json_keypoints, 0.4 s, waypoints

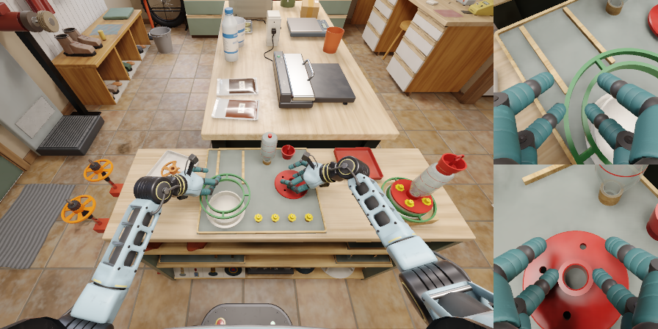R 550 -157 50, 36 62 -70, 87 -50 0, 54, tips 19 -35 131, 19 35 131, -19 24 133, -19 -25 133. L 519 123 87, 58 -46 -67, -58 -82 6, 40, tips 19 28 131, 19 -28 131, -19 -17 134, -19 17 134. Base. Head 0 53. Camera 127 0 685, 60 0 -80, 0 -100 0
{"right": {"points": [507.4, -231.5, 134.5, 518.1, -139.0, 50.3, 582.0, -175.7, 50.4], "thumb": [18.6, -34.8, 131.2], "index": [18.6, 35.0, 130.8], "middle": [-18.6, 24.2, 132.7], "ring": [-18.6, -24.8, 132.7]}, "left": {"points": [449.2, 178.3, 168.2, 501.6, 99.0, 89.0, 535.9, 147.6, 85.6], "thumb": [18.6, 27.7, 131.3], "index": [18.6, -28.1, 131.2], "middle": [-18.6, -16.8, 134.0], "ring": [-18.6, 16.6, 134.1]}, "base": [0.0, 0.0, 0.000], "head": [-0.001, 0.920]}

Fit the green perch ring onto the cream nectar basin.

{"right": {"points": [507.6, -231.4, 134.0, 518.3, -138.8, 49.8, 582.5, -175.8, 49.9], "thumb": [18.6, -34.9, 131.3], "index": [18.6, 35.6, 131.0], "middle": [-18.6, 10.2, 129.3], "ring": [-18.6, -11.9, 129.7]}, "left": {"points": [427.9, 180.9, 158.8, 478.6, 100.1, 80.0, 513.7, 148.5, 75.8], "thumb": [18.6, 27.8, 131.3], "index": [18.6, -28.3, 131.5], "middle": [-18.6, -3.3, 129.4], "ring": [-18.6, 2.2, 129.4]}, "base": [-0.1, -0.1, 0.000]}
